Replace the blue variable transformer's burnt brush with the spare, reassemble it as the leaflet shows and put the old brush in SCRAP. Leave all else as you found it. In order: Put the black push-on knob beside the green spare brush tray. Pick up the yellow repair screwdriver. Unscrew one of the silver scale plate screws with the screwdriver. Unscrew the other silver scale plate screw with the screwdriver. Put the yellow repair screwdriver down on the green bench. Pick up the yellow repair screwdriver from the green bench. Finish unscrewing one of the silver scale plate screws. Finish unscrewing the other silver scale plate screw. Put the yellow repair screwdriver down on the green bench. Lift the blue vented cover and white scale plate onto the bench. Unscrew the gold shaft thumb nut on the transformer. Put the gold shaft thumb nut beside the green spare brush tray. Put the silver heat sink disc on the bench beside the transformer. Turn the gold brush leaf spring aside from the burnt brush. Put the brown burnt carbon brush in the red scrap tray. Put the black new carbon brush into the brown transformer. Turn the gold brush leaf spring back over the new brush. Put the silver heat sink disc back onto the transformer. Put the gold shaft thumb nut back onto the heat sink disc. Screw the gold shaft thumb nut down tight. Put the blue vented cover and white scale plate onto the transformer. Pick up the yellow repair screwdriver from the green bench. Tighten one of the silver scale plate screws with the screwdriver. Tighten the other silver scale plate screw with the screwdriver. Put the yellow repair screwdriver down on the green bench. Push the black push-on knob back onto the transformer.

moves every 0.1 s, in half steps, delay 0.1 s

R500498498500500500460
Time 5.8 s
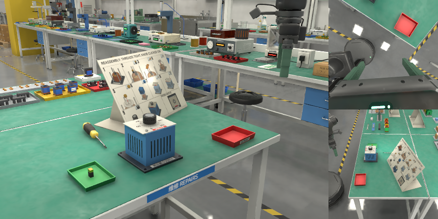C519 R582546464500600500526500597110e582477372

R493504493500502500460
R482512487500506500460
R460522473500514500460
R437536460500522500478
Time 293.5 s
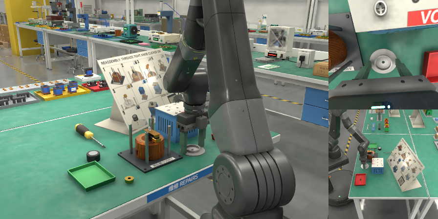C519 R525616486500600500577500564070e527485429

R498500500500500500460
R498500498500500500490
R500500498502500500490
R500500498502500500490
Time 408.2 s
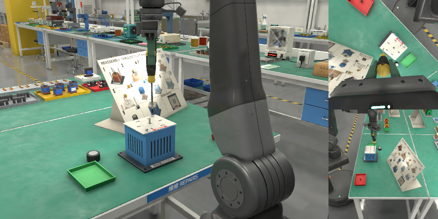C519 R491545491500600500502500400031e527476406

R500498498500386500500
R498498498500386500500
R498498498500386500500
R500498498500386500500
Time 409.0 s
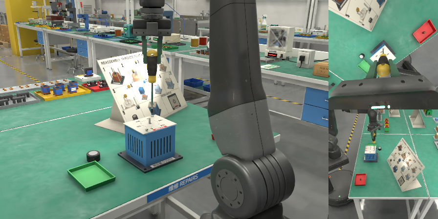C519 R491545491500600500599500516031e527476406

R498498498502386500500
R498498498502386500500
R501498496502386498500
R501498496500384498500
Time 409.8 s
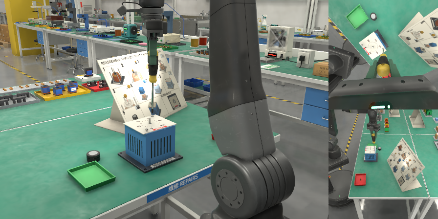C519 R491545491500600500471500596031e527476406

R501506496500392500500
R500512498500426500500
R500514498500468500500
R500510498500508500500
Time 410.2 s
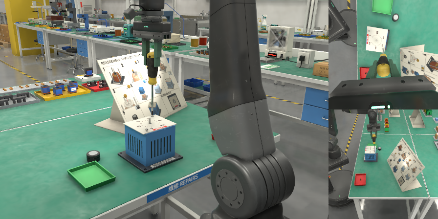C519 R491547491500600500419500558031e527476406

R500504498500540500500
R500504498500576500500
R500504498500604500500
R500504500500616500500
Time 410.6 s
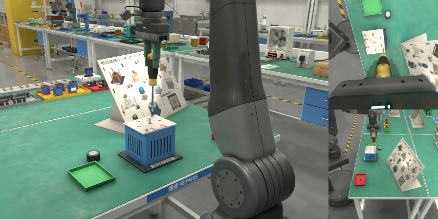C519 R491548491500600500447500585031e527476406

R500504500500620500500
R500504500500622500500
R500504498500620500500
R500502500500620500500
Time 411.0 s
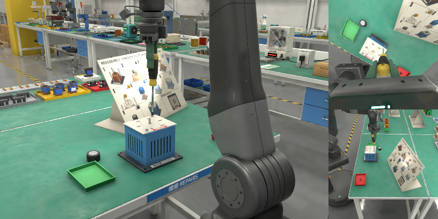C519 R491548491500600500531500595031e527476406

R500502500500620500500
R500502500500620500500
R500502498502622500500
R500502498502622500500
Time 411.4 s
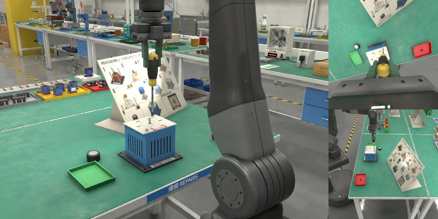C519 R491548491500600500593500536031e527477407

R500502498502620500500
R500502500500620500500
R500502500500622500500
R502502498502622500500
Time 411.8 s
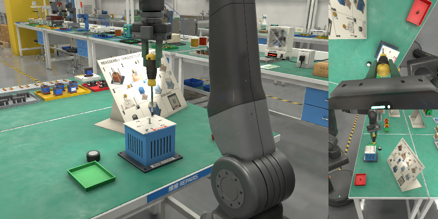C519 R491548491500600499587500451031e527477407

R502502498502622500500
R502502498502622500500
R500502500502616500500
R500502498502592500500
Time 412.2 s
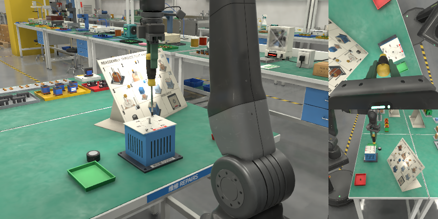C519 R491548491500600500519500402031e527476406

R500502500502564500500
R500502500502536500500
hold
R500502500502508500500
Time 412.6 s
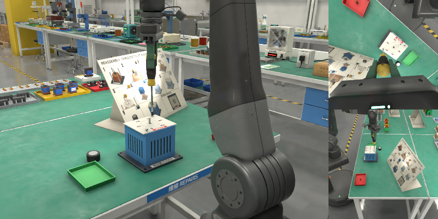C519 R491548491500600500482500402031e527476406

hold
hold
R500496500
R500490500
R500482500
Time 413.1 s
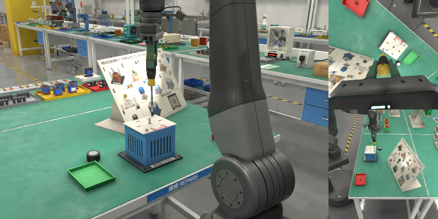C519 R491548491500600500481499402031e527476406

R502472498502504500500
R503462496502496500500
R501452492504480501500
R501468484502444500500
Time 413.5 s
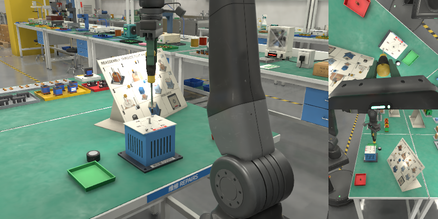C519 R491543491500600500484500401031e527476406

R497496479500410500500
R497502477498394500500
R500500476498390500500
R500500476500390500500
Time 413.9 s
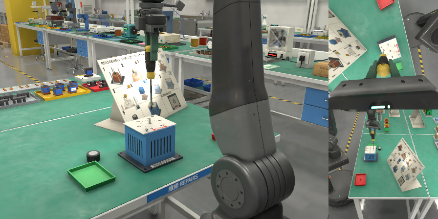C519 R491541487500600500548500412031e529475403

R498500475500392500500
R497498477500392498500
R497498477500390498500
R498500475500390500500
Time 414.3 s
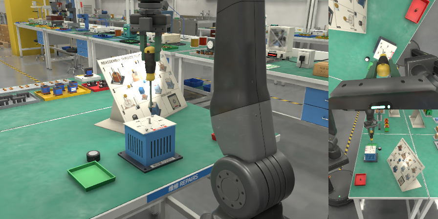C519 R491542482500600500597500475031e530475399

R500498476500392500500
R499498478500392500500
R497498477500390500500
R497498477500390500500
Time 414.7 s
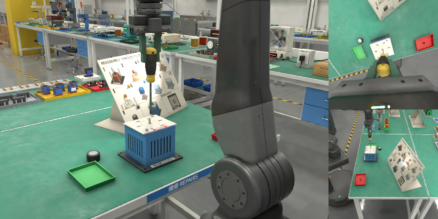C519 R490542478500600500584500554031e532474396

R497498477500390500500
R497500477500390500500
R497498477500392500500
R498498475500392500500
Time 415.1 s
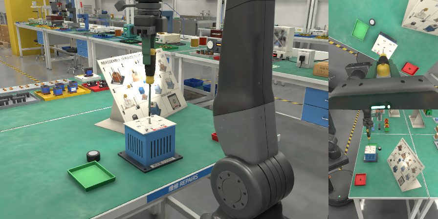C519 R490542473500600500518500598031e534473393

R500500476500390500500
R499500478502390500500
R497498477502392500500
R497498477500392500500
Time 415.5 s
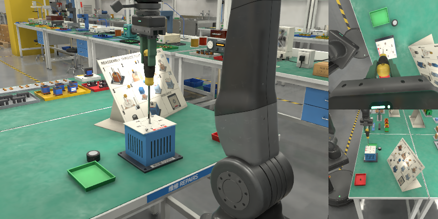C519 R489542468500600500441499580031e536473390

R497498477500390500500
R497498477500390500500
R497498477500392500500
R499500478500396500500
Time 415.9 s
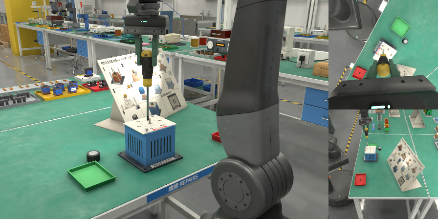C519 R489542464500600500401500512031e538473387

R499502480500404500500
R498508488500438500500
R499512494500474500500
R500510498500492500500
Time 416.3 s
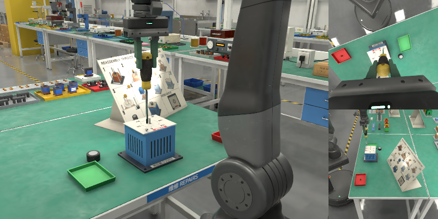C519 R489543460500600500410500456031e540472385

R500504498
hold
hold
R500506500
R500512500
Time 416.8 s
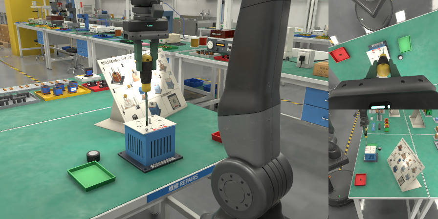C519 R488544460500600500411500455031e540472385

R498514498
R498512498502502500500
R500508500502518500500
R502506500500542500500
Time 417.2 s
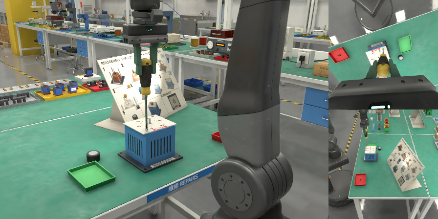C519 R488547460500600500411500455031e540472385

R500506500500576500500
R500506498500604500500
R500506498500616500500
R500506500500620500500
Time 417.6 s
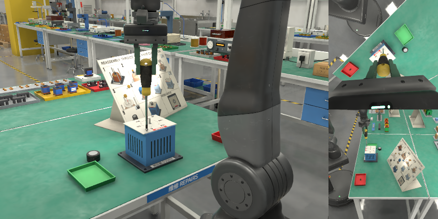C519 R488547460499600500400499505031e540472385

R498506500498620500500
R498506500498620500500
R498506500500620500500
R500506500500620500500
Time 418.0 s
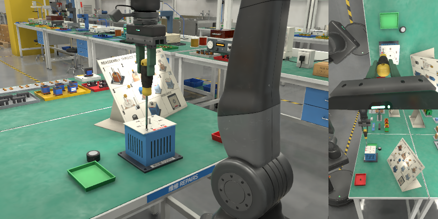C519 R488547460500600500441500581031e540472385

R500506500500620500500
R500506500500622500500
R500506500500622500500
R500506500500620500500
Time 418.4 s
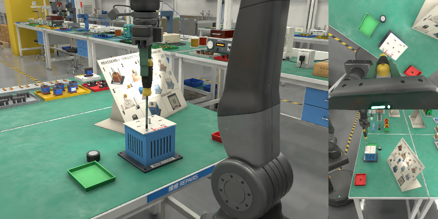C519 R488547460500600500526500597031e540472385

R500506500500620500500
R500506500500620500500
R500504500500620500500
R500504500500620500500
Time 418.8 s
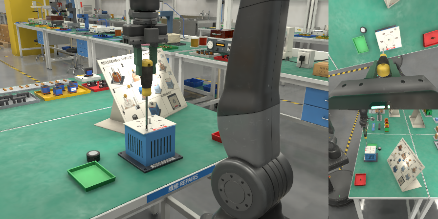C519 R488547461500600500591500541031e539472385

R500504500502620500500
R502504500502622500500
R502504500502622500500
R502504500500620500500
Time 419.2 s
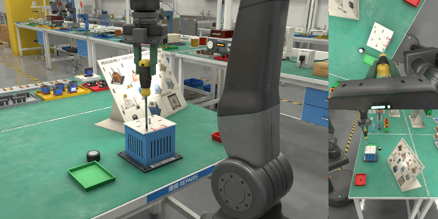C519 R488547460500600500589500455031e539472385

R500504500500620500500
R500504498502620500500
R500504498502620500500
R500504500500616500500
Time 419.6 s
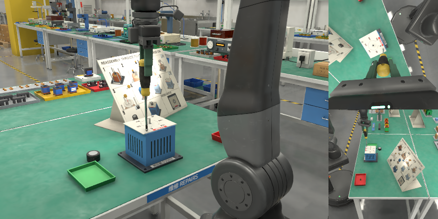C519 R488547460500600500521500402031e540472385

R500504500500590500500
R500504500500560498500
R500504498500532498500
hold
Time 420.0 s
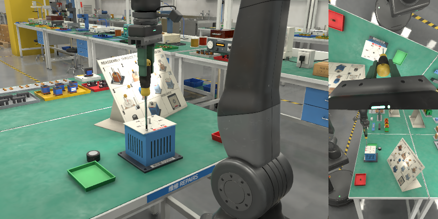C519 R488547460500600500456500410031e540472385

hold
R500496500500494500500
R502488500500482500500
R502484498502444500500
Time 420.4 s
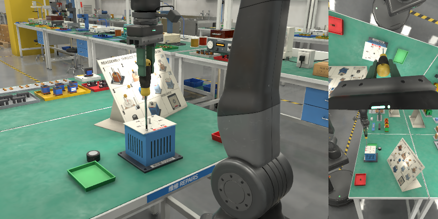C519 R488547460500600500453500412031e540473385

R500488498502406500500
R498494500500390500500
R500498500500388498500
R500498500500386500500
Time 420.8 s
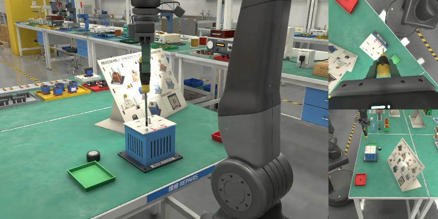C519 R488545461500600500511500401031e540472385

R500498498500386500500
R500498500500386500500
R500500500500386500500
R500500498500386498500
